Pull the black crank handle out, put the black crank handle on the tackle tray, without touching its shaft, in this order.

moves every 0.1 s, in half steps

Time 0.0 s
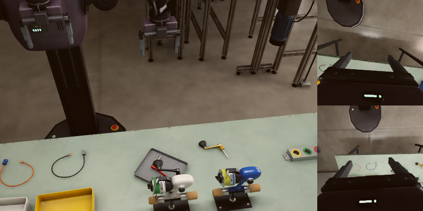C543 R419628453500600500598500520110e346562474 L502655481500600500598500520110e496571556

R496500503 L497498501500500500460
L497500489498500499460
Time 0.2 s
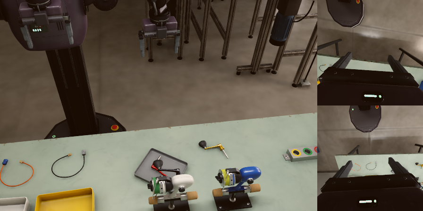C543 R419628453500600500598500520110e346562474 L502655481500600500598500520110e496571556

L497500469494500499460
R497498501 L498502442489502499500e529514463
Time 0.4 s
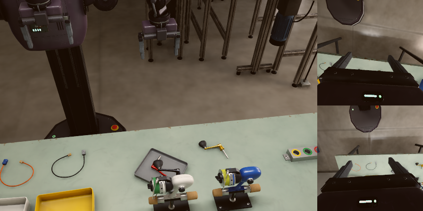C543 R419628453500600500598500520110e346562474 L502655476500600497598500520108e497571554

L496504416483502498500e537522449
L496506402481502497460
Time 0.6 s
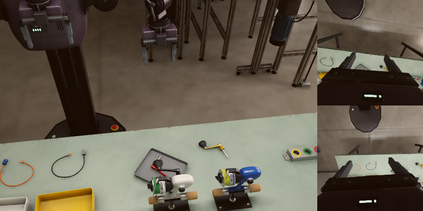C543 R419628453500600500598500520110e346562474 L502656466501600491598501519079e501573549

L496506395480502496460
L495504392480502496470
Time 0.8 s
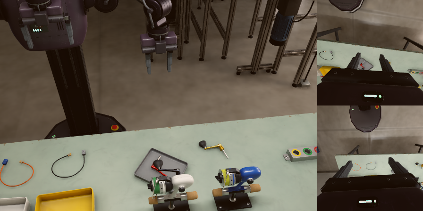C543 R419628453500600500598500520110e346562474 L502657457502599486598500518057e503574542

L494504394479502497500
L495504392477502496500
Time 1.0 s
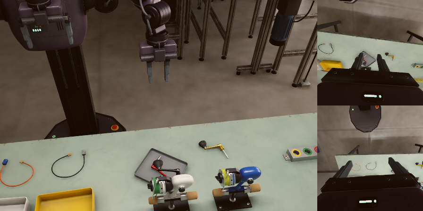C543 R419628453500600500598500520110e346562474 L501658442503597477598501517041e503574535

L496504391477502496500e508516431
L495504392480502496500e504518429
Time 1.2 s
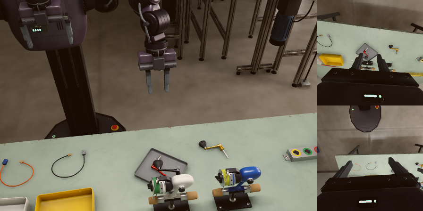C543 R419628453500600500598500520110e346562474 L501658430504595469599501517041e504575528

L495504392480502496500e503524431
L496502391477502496500e503530431
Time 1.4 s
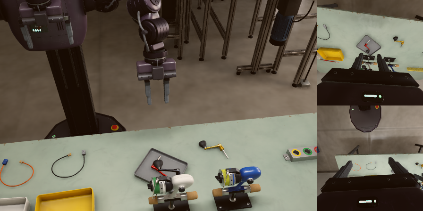C543 R419628453500600500598500520110e346562474 L501659418505593463599501516041e504578520

L495502392479502497500e503536431
L494504394481502497500e499540427
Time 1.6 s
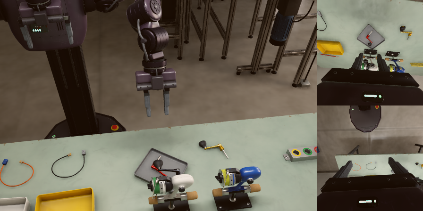C543 R419628453500600500598500520110e346562474 L501660406506590456599501515041e504581513

L496508395481502497500e490538426
L496516400480502496500e483532431
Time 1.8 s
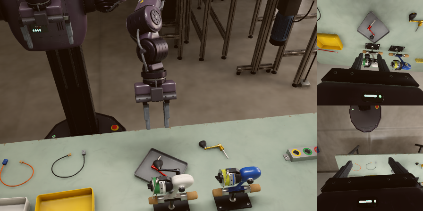C543 R419628453500600500598500520110e346562474 L501661394507587450599501515041e503585505

L496524407480502496500
L496526427481502497500
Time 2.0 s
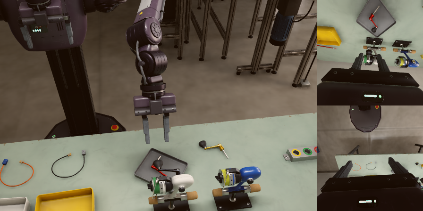C543 R419628453500600500598500520110e346562474 L501665385507583445599501514041e501588498

L499524456486502497500
L499516481
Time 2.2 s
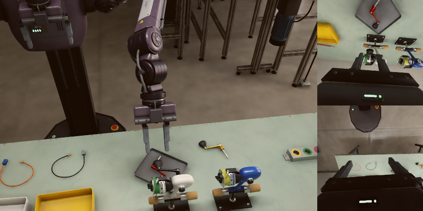C543 R419628453500600500598500520110e346562474 L501668381508581441599500513041e501591495

L497504496
hold
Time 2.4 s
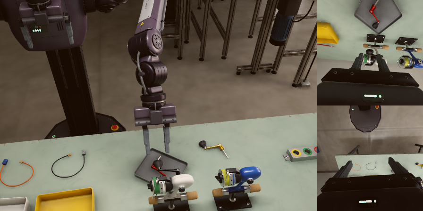C543 R419628453500600500598500520110e346562474 L501668380508580441599500513041e501592495

L495496502498500499500
hold
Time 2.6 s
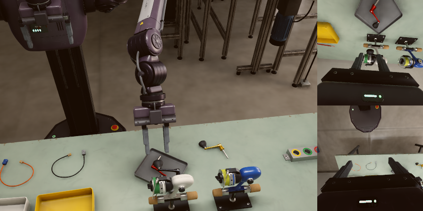C543 R419628453500600500598500520110e346562474 L501668380508580441599500513041e501592495

hold
L499504497
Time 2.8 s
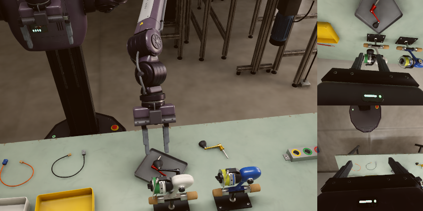C543 R419628453500600500598500520110e346562474 L501668380508580440599500513041e501592495

L500512491
L500520484
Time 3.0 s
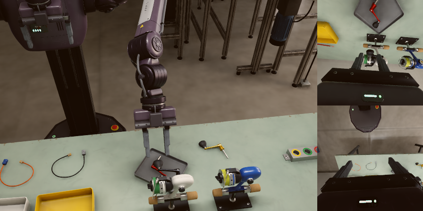C543 R419628453500600500598500520110e346562474 L501669379508580440599500513041e500592494

L499526481500502500500
L498524483
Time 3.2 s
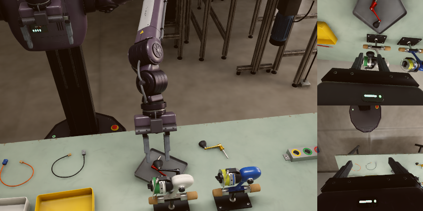C543 R419628453500600500598500520110e346562474 L502673376508580441599500513041e500594491

L500518488
L499510493498500499500
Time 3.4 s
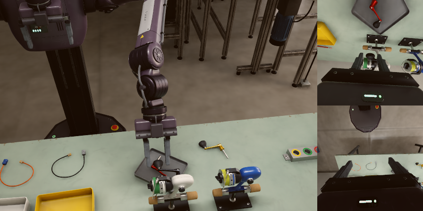C543 R419628453500600500598500520110e346562474 L502675375508580440599500513041e499596489

hold
hold
L496496503500500500460
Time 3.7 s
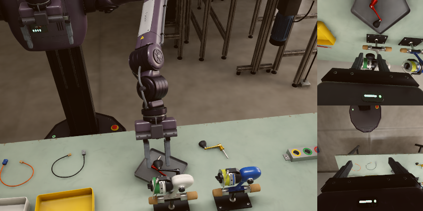C543 R419628453500600500598500520110e346562474 L502675374508580440599500513041e499596489

L496498503500500500460
L496498503500500500460
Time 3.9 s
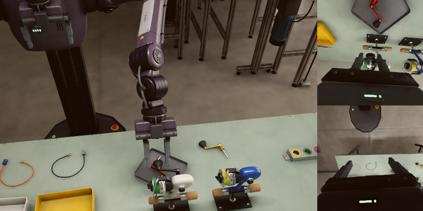C543 R419628453500600500598500520110e346562474 L502675374508580440599500513040e499596489

hold
L499498502500500500467
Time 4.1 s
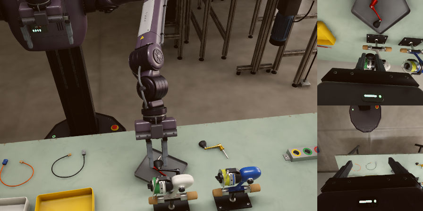C543 R419628453500600500598500520110e346562474 L502675374508580440599500513026e499596489

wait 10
L496496503
hold
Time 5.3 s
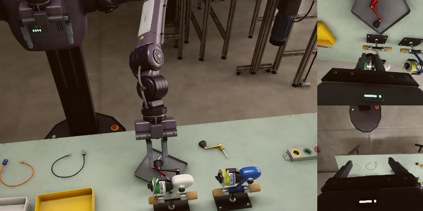C543 R419628453500600500598500520110e346562474 L502675374508580440599500513026e499596489

hold
L494496506
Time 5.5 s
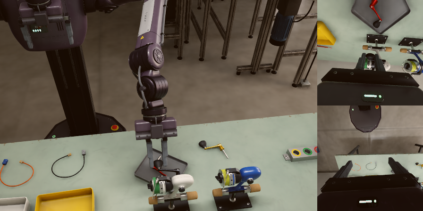C543 R419628453500600500598500520110e346562474 L502675374508580440599500513026e499596489

L492496519
L492496532
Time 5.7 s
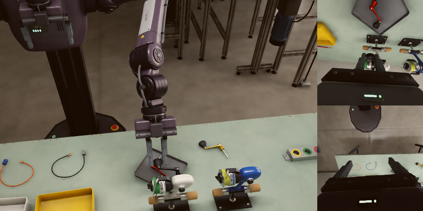C543 R419628453500600500598500520110e346562474 L502675376508580440599500513026e500596490

L490496543
L490496547
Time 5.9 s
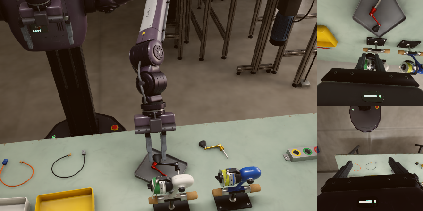C543 R419628453500600500598500520110e345562474 L501675381508579440599500513026e502595494

L490496543
L493498533
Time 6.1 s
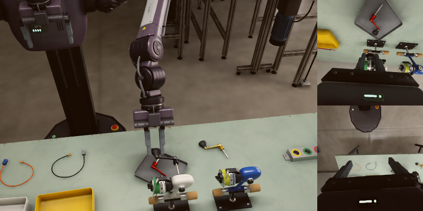C543 R419628454500600500598500520110e345562474 L500675384508579440599500513026e504594497

L498500517
L499500506
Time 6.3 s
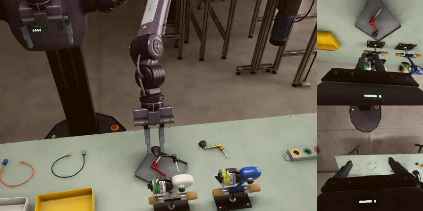C543 R419628453500600500598500520110e346562474 L500675386507580440599500513026e505594499

hold
hold
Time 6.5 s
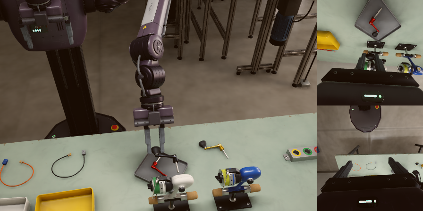C543 R419628453500600500598500520110e346562474 L500675386507580440599500513026e505594499

hold
hold
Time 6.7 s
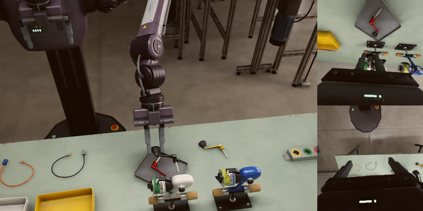C543 R419628453500600500598500520110e346562474 L500675386508580440599500513026e505594499

hold
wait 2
L503508515501512498500
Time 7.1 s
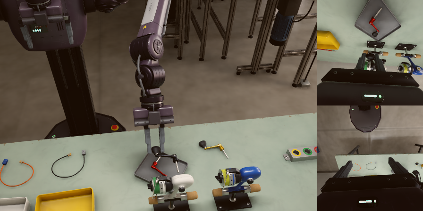C543 R419628453500600500598500520110e346562474 L500675386508580440599500513026e505594499

L510520528501524498500
L515530535503530499500
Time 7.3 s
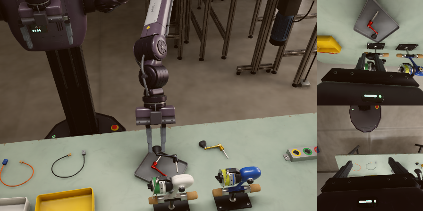C543 R419628453500600500598500520110e346562474 L501677388505580440600499507026e507595502

L516534534505532498500
L513536530504534497500
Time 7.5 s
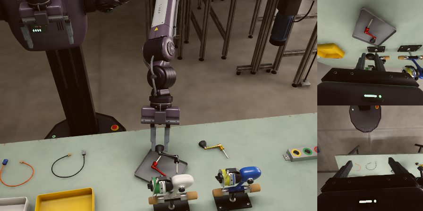C543 R419628453500600500598500520110e346562474 L503681393496581442600499492026e510596504

L513536526504534497500
L513536523505532498500
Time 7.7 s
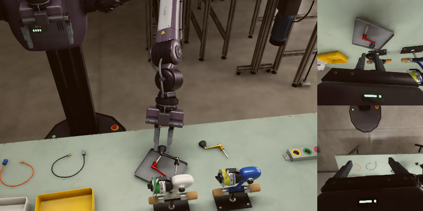C543 R419628453500600500598500520110e346562474 L505686395489582444598498479026e511598505

L512536520504532497500
L511538517504534497500
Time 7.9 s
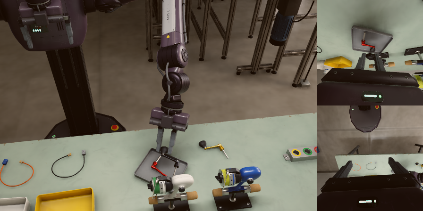C543 R419628453500600500598500520110e346562474 L506689397484583446595498470026e511600505

L511536513504534497500
L510534508504530497500
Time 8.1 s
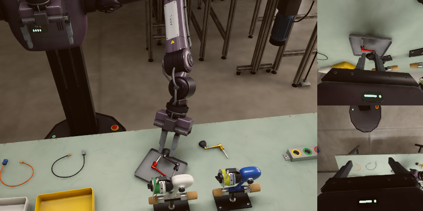C543 R419628453500600500598500520110e346562474 L508695399477584451589498454026e511602502

L506528506503522499500
L503514504503512499500
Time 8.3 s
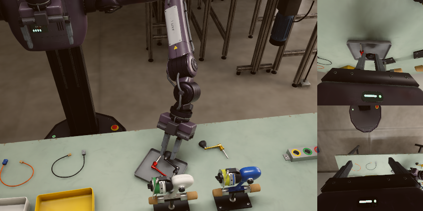C543 R419628453500600500598500520110e346562474 L509698399473585455584498446026e510604500

L499502502500504500500
hold
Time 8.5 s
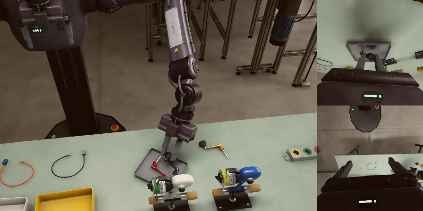C543 R419628453500600500598500520110e345562474 L509699399472585455583498445026e510604499

L498496504
L498498504
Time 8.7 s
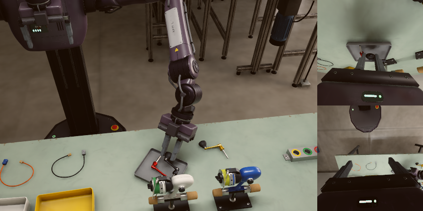C543 R419628453500600500598500520110e345562474 L509699399472585455583498445026e510604499

L499506502
L497516501
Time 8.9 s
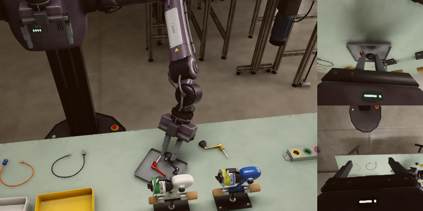C543 R419628453500600500598500520110e346562474 L509699399472585455583498445026e510604499

L497518501
L499516502
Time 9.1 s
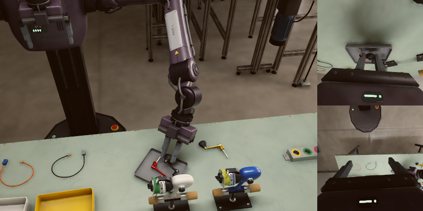C543 R419628453500600500598500520110e346562474 L509702399472585455583499445026e510606498

L499514502
L496512503
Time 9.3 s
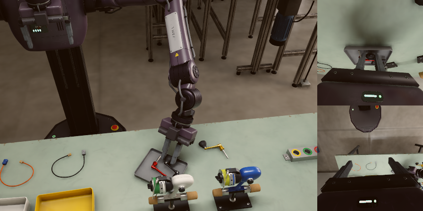C543 R419628453500600500598500520110e346562474 L509704399472585455583498445026e510607498

L496508503
hold
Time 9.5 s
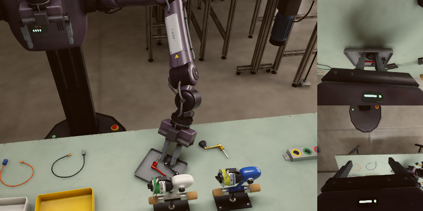C543 R419628453500600500598500520110e346562474 L509705399472585455583498445026e510607498

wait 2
L496496503500500500510
L496496503500500500505
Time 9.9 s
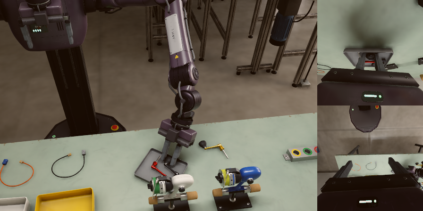C543 R419628453500600500598500520110e346562474 L509705399472585455583498445026e510607498

hold
L499498502
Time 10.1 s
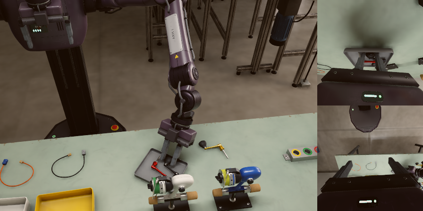C543 R419628453500600500598500520110e346562474 L509705399472585455583499445036e510607498

hold
hold
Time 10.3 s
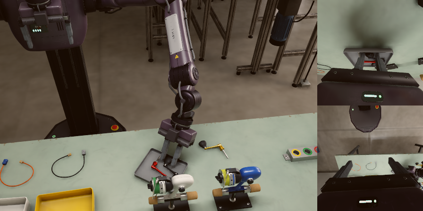C543 R419628453500600500598500520110e346562474 L509705399472585455583499445031e510608498

L496488503
L496474503
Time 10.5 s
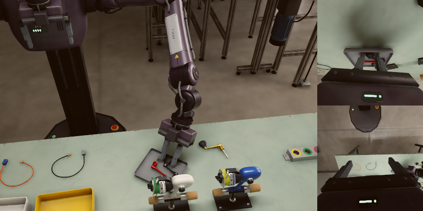C543 R419628453500600500598500520110e346562474 L509704399472585455583499445031e510607498

L499456502
L499438502
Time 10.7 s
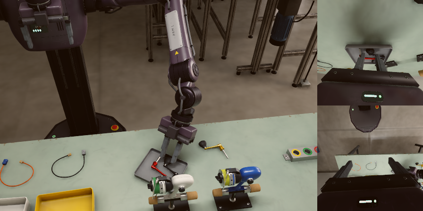C543 R419628453500600500598500520110e346562474 L509700399472585455583499445031e510605499

L498426504500500500529
L498428504
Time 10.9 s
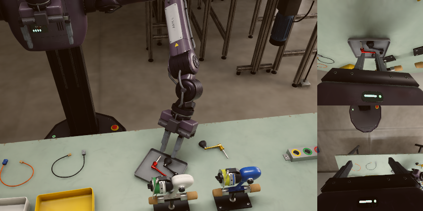C543 R419628453500600500598500520110e346562474 L509692399472585455583499445031e510601501

L497440501
L497458501
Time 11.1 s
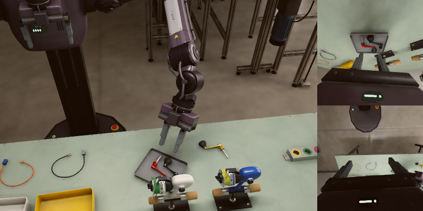C543 R419628453500600500598500520110e346562474 L509686399472585455584499445048e510598503

L497474501
hold
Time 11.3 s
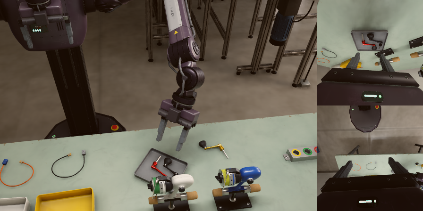C543 R419628453500600500598500520110e346562474 L509683399472585455583499445060e509597503

hold
hold
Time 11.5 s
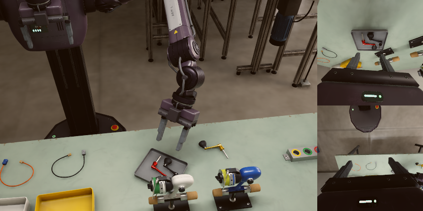C543 R419628453500600500598500520110e346562474 L509683399472585455583499445060e509597503

hold
hold
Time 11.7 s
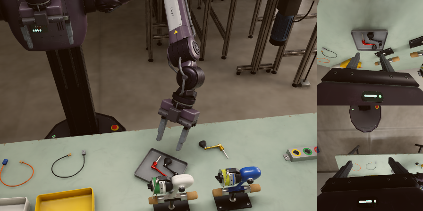C543 R419628453500600500598500520110e346562474 L509683399472585455583499445060e509597503

hold
hold
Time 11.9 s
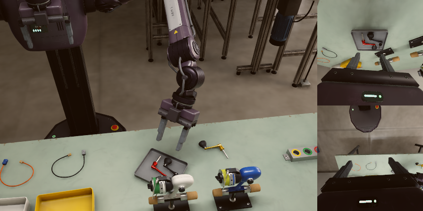C543 R419628453500600500598500520110e346562474 L509683399472585455583499445060e509597503

hold
hold
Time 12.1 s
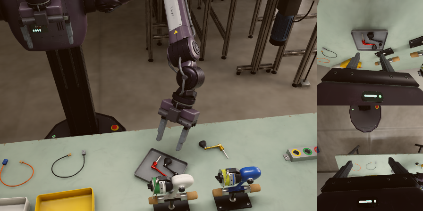C543 R419628453500600500598500520110e346562474 L509683399472585455583499445060e509597503

done
